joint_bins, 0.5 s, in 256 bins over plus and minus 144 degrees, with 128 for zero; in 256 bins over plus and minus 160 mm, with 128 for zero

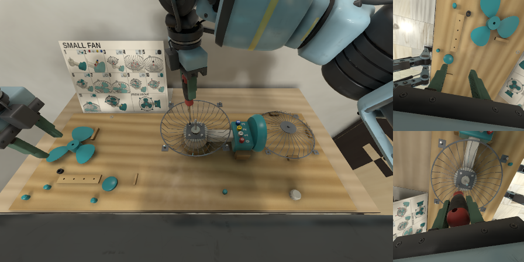R joints 130 6 -84 77 -82 99 -43, 520 22 261, 0 0 -100, -90 -43 0, 32. L joints 105 77 -57 130 99 -106 -37, 370 352 227, -1 0 -100, 100 -1 -1, 46. Torso joints 365. Base. Head 0 55. Camera 201 0 515, 58 0 -82, 0 -100 0

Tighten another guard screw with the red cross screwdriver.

127 128 130 129 126 128 73 0 128 128 128 128 128 128 128 106 128 128 128 128 128 128
